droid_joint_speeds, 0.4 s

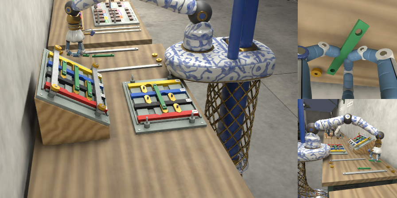R joints 5 65 -28 59 30 63 -103, 643 -188 39, 1 2 -100, 33 94 2, 9, tips 0 -22 132, 6 5 132, -5 5 132. Torso joints 583. Base. Camera 585 1561 784, -15 -85 -51, -98 18 0

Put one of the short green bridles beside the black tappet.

[-0.50, -0.66, -0.14, 1.22, 0.06, -0.47, 0.30, 1.00, 0.000, 0.000, 0.000, 0.000, 0.000, 0.000, 0.000, 0.000, 0.000, 0.001, 0.000, 0.000, 0.000]
